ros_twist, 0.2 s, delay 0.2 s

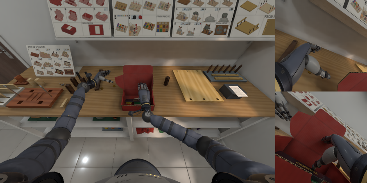R 611 -17 937, 84 11 -54, 53 7 84, 96, tips 15 -9 124, 21 106 124, 4 106 125, -12 107 122, -28 105 102. L 732 224 988, 39 -84 -38, -92 -35 -16, 96, tips 15 12 123, 21 -106 124, 4 -106 125, -12 -107 121, -28 -104 102. Base. Head 0 48. Camera 126 0 1473, 67 0 -74, 0 -100 0

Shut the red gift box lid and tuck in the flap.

right_twist: {linear: {x: 0.000, y: 0.000, z: 0.000}, angular: {x: 0.00, y: 0.00, z: 0.00}}
right_gripper: {position: 0.096}
right_thumb: {thumb_x: 0.000, thumb_y: 0.000, thumb_z: 0.000}
right_index: {index_x: 0.000, index_y: 0.000, index_z: 0.000}
right_middle: {middle_x: 0.000, middle_y: 0.000, middle_z: 0.000}
right_ring: {ring_x: 0.000, ring_y: 0.000, ring_z: 0.000}
right_little: {little_x: 0.000, little_y: 0.000, little_z: 0.000}
left_twist: {linear: {x: -0.101, y: -0.097, z: 0.000}, angular: {x: 0.00, y: 0.00, z: 0.00}}
left_gripper: {position: 0.068}
left_thumb: {thumb_x: 0.000, thumb_y: -0.019, thumb_z: -0.001}
left_index: {index_x: 0.000, index_y: 0.038, index_z: 0.000}
left_middle: {middle_x: 0.000, middle_y: 0.034, middle_z: 0.000}
left_ring: {ring_x: 0.000, ring_y: 0.037, ring_z: 0.001}
left_little: {little_x: 0.003, little_y: 0.005, little_z: 0.003}
cmd_vel: {linear: {x: 0.000, y: 0.000}, angular: {z: 0.00}}
head: {pan: 0.00, tilt: 0.00}
